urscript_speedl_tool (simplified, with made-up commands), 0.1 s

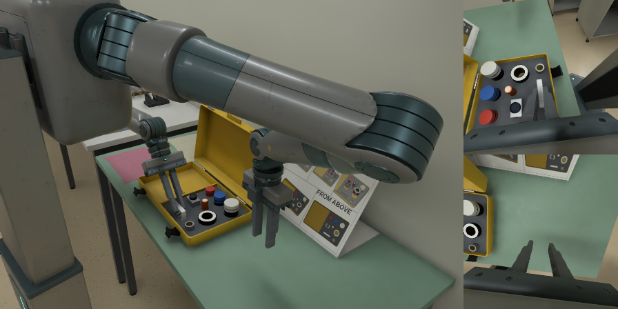R 82 607 708, 0 100 0, 56 0 -83, 41. L -165 686 941, 33 82 -47, -83 0 -56, 13. Base. Camera 743, 0 47 88, 100 -1 0

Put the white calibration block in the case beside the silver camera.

right: speedl(in_tool([0.000, 0.000, 0.000, 0.00, 0.00, 0.00]), a=5)
right: rq_move(174)
left: speedl(in_tool([-0.016, 0.000, 0.021, 0.00, 0.00, 0.00]), a=5)
left: rq_move(255)
set_base([0.000, 0.000, 0.00])
